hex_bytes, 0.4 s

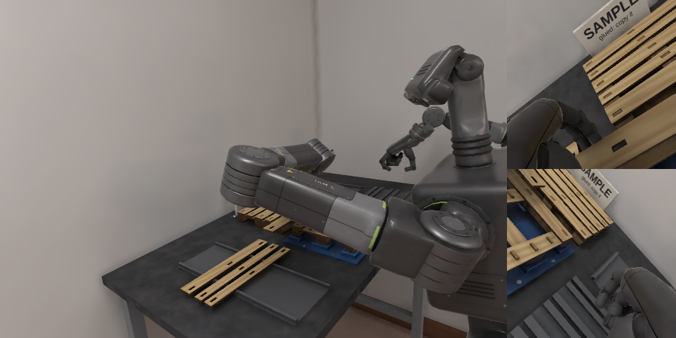R 490 376 1152, 0 100 0, -91 0 41, 27, tips 16 18 107, 16 76 108, 6 44 74, -10 40 66, -22 39 59. L 82 406 922, 3 100 3, 76 0 -65, 32, tips 15 -22 125, 24 -68 125, 6 -69 125, -10 -43 56, -22 -42 51. Base. Camera 502, -2 27 96, 100 8 0

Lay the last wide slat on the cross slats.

800801800800800800B7B800800800800800800800800800800800800800800800BD7ABF7DC7F28327FAD2F800800800800800800800800800800800800800800800800800800
